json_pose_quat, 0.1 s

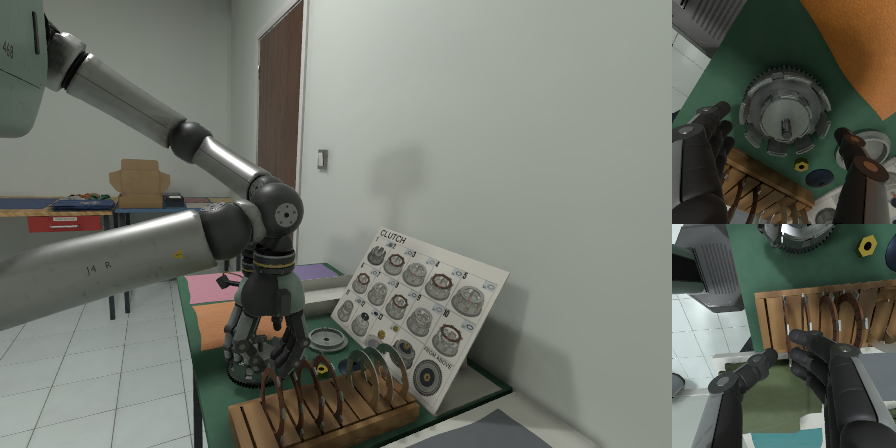R 443 -201 146, 0 1 -100, 100 0 0, 13, tips 0 -17 145, 23 15 147, 0 15 147, -23 14 147. L 479 -9 71, 5 -1 -100, 77 63 3, 120, tips 0 69 145, 23 -68 147, 0 -68 146, -23 -68 147. Base. Camera 296 -658 458, 46 86 -19, 89 -46 7
{"right": {"position": [0.443, -0.201, 0.146], "rotation": [0.004, -0.708, -0.707, -0.002], "gripper": 0.013, "thumb": [0.000, -0.017, 0.145], "index": [0.023, 0.015, 0.147], "middle": [0.000, 0.015, 0.147], "ring": [-0.023, 0.014, 0.147]}, "left": {"position": [0.479, -0.009, 0.071], "rotation": [0.024, 0.428, 0.904, 0.007], "gripper": 0.120, "thumb": [0.000, 0.069, 0.145], "index": [0.023, -0.068, 0.147], "middle": [0.000, -0.068, 0.146], "ring": [-0.023, -0.068, 0.147]}, "base": [0.000, 0.000, 0.000]}

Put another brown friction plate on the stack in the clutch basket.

{"right": {"position": [0.443, -0.201, 0.144], "rotation": [0.003, -0.705, -0.710, 0.002], "thumb": [0.000, -0.016, 0.145]}, "left": {"position": [0.479, -0.008, 0.104], "rotation": [0.032, 0.427, 0.904, 0.002], "gripper": 0.126, "thumb": [0.000, 0.076, 0.145], "index": [0.023, -0.073, 0.147], "middle": [0.000, -0.073, 0.147], "ring": [-0.023, -0.074, 0.147]}}
